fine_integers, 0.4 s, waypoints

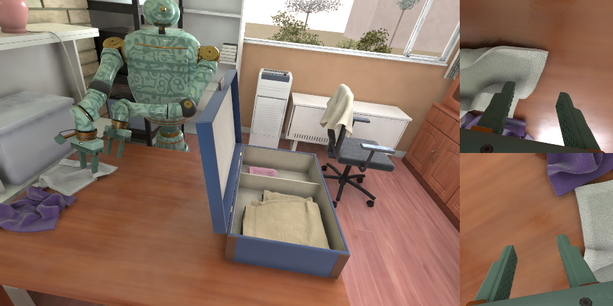R 653 -157 142, 14 -7 -99, -40 -91 1, 47. L 459 -154 84, 42 -16 -89, 33 94 -2, 48. Base. Camera 1400 323 709, -85 5 -52, 0 100 9
65274,-15745,14242,30259,-6382,2390,4677,45858,-15448,8403,4410,26459,-1325,4774,0,0,0

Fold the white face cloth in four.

64096,-25160,5502,29685,-5520,3854,4677,46570,-16503,5024,3630,26540,-1722,4774,5,-1,2
